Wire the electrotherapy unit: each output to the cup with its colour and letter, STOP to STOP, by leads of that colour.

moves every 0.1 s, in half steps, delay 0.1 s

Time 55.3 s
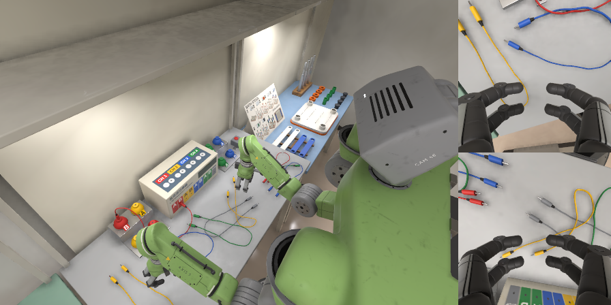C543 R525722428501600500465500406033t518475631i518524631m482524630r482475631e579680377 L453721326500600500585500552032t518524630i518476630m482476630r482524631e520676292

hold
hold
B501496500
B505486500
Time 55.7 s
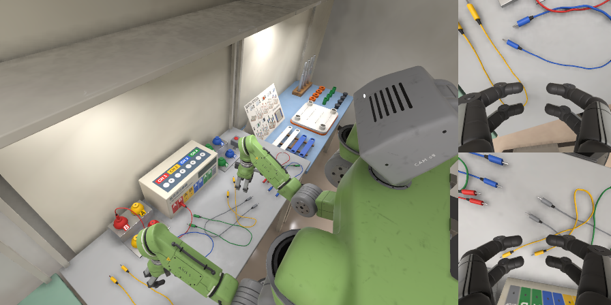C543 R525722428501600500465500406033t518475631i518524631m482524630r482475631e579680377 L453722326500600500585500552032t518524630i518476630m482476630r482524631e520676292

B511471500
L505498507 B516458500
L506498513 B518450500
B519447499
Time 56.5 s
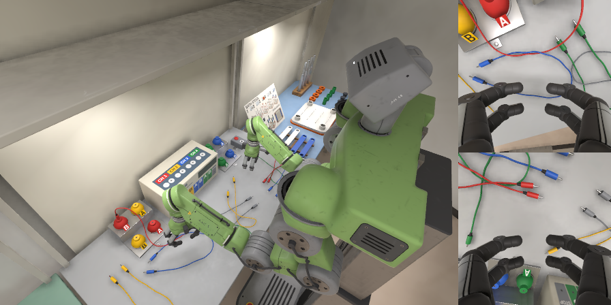C543 R535722465500600499465499406033t518475631i518524631m482524630r482475631e589680412 L463722363500600499585501552032t518524630i518476630m482476630r482524631e530676328

hold
hold
hold
hold
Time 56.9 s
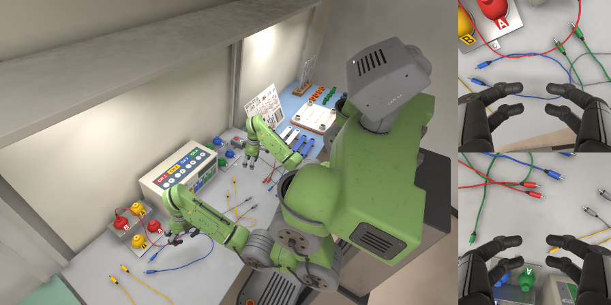C543 R535721463501600500465500406033t518475631i518524631m482524630r482475631e589680413 L463722362500600500585500552032t518524630i518476630m482476630r482524631e530677328

hold
hold
hold
hold
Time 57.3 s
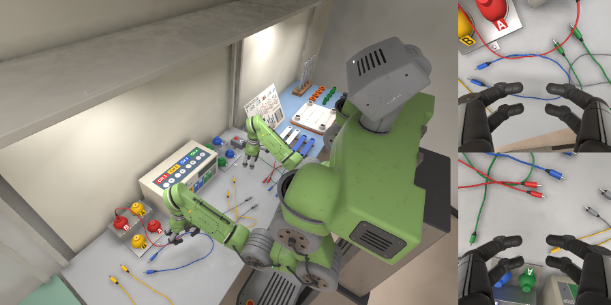C543 R535722465501600500465500406033t518475631i518524631m482524630r482475631e589680413 L463722363500600499585500552032t518524630i518476630m482476630r482524631e529676328

hold
L483502492
L464506488500504500500
L452506485500524500500
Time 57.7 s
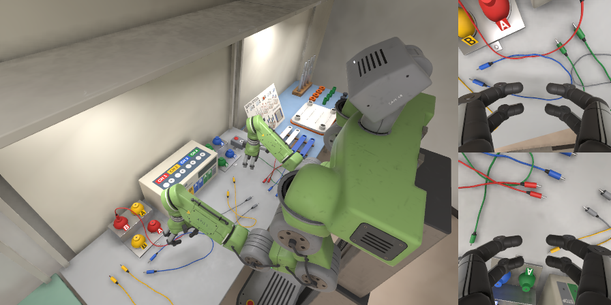C543 R535722464500600500465500406033t518475631i518524631m482524630r482475631e589680413 L459722361500600500586500551032t518524630i518476630m482476630r482524631e527677329

L452508483498548502500
L454508481498564502500
L456508481498574502500
L458506481498578500500
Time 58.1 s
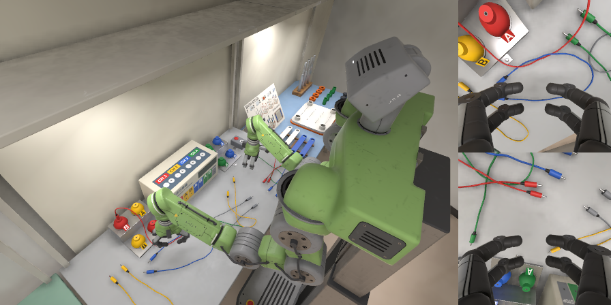C543 R535722464501600500465500406033t518475631i518524631m482524630r482475631e589680413 L450724358500600499599500517032t518524630i518476630m482476630r482524631e521678331

L461506480498580500500
L463506480498580502500
L465506480498580502500
L465506480496578500500
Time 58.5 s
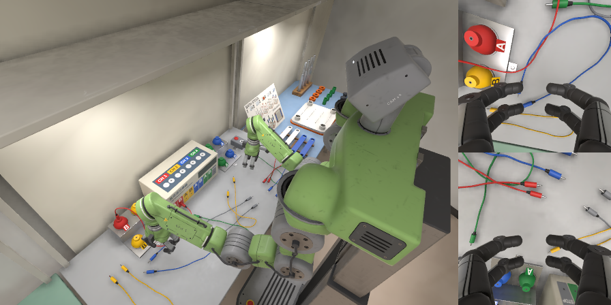C543 R535722464501600500465500406033t518475631i518524631m482524630r482475631e589680413 L440726353499600498588500452032t518524630i518476630m482476630r482524631e512681331

L465506478496578500500
L465506474496580500500
L463506472494580499500
L461506472494580499500
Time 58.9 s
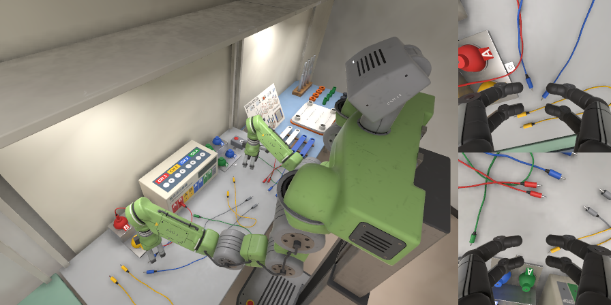C543 R535722464501600500465500406033t518475631i518524631m482524630r482475631e589680413 L432728348498600495546497411032t518524630i518476630m482476630r482524631e506683331

L457506473494580499500
L454510471494580499500
L452512469494578499500
L452514471494572499500
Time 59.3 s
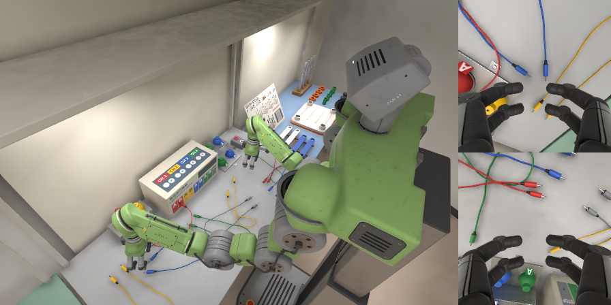C543 R535722464501600500465500406033t518475631i518524631m482524630r482475631e589680413 L421731342496600493489493401032t518524630i518476630m482476630r482524631e498683331

L453516475494566499500
L459520479494556499500
L468522482496544498500
L481526488498526500500
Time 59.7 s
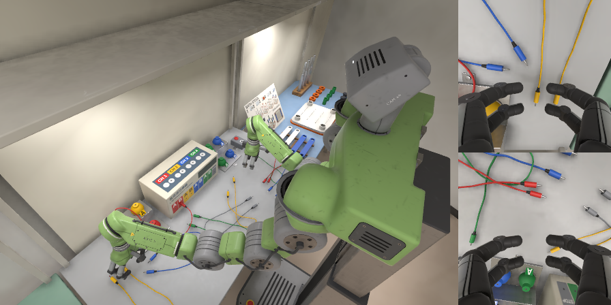C543 R535722464501600500465500406033t518475631i518524631m482524630r482475631e589680413 L412735337495600491449490414032t518524630i518476630m482476630r482524631e491681330

L491524493498512502500
L498518496
L500510498
hold
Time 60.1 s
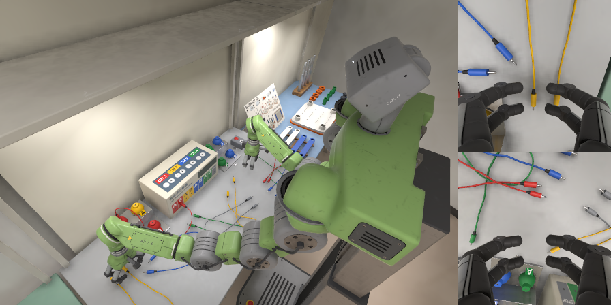C543 R535722464501600500465500406033t518475631i518524631m482524630r482475631e589680413 L410739336494599491445489417032t518524630i518476630m482476630r482524631e490681329

hold
Re498498502 Le498508500
hold
hold
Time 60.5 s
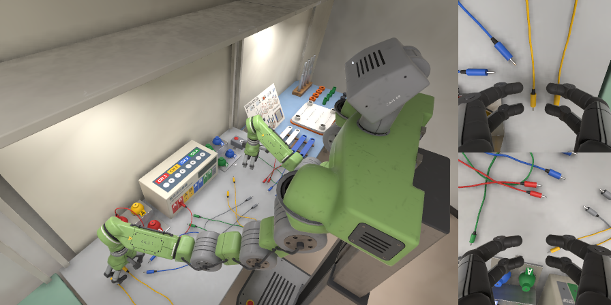C543 R535722464501600500465500406033t518475631i518524631m482524630r482475631e589680413 L410740336494599491445489417032t518524630i518476630m482476630r482524631e490682329

hold
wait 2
L504500502
hold
L502498502
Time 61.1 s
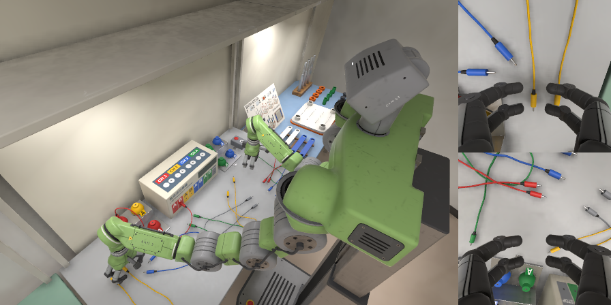C543 R535722464501600500465500406033t518475631i518524631m482524630r482475631e589680413 L410740336494599491445489417032t518524630i518476630m482476630r482524631e490683330

hold
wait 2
L500520498502500500500t500493500i500505500m500505500r500495500
L498538498
L500538496r500495500
